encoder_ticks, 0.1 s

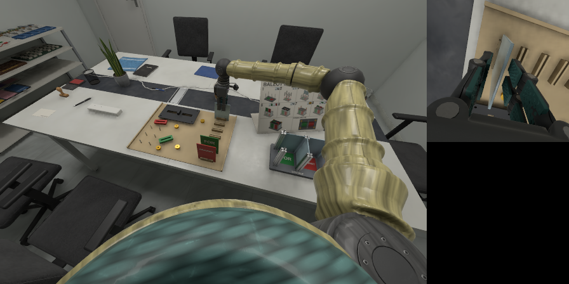R joints 93 44 78 86 -87 -81 -18, 847 -269 118, 0 0 -100, -86 51 0, 28. Torso joints 617. Base. Head -15 51. Camera 124 -21 710, 61 -16 -78, -26 -97 0
3109,2545,2933,3025,1059,1131,1846,28,617,0,0,2048,1878,2628

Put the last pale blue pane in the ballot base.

3109,2544,2933,3025,1059,1132,1846,0,617,0,0,2048,1879,2628
